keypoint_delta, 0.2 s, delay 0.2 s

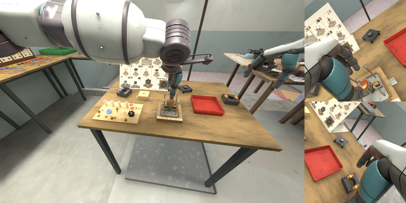R 489 199 425, -1 100 0, -42 0 91, 63, tips 21 1 153, 21 114 155, 9 55 93. L 98 266 424, 0 100 0, -14 0 -99, 42, tips 21 -26 153, 34 -89 155, 9 -89 155. Base. Head 4 38. Camera 419, 0 61 79, 100 0 0

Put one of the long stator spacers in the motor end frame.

R500500500498500504502500496t500500500i500500500m500500499 L447474509494500518502501481t500491500i500510500m500510500 B500500500
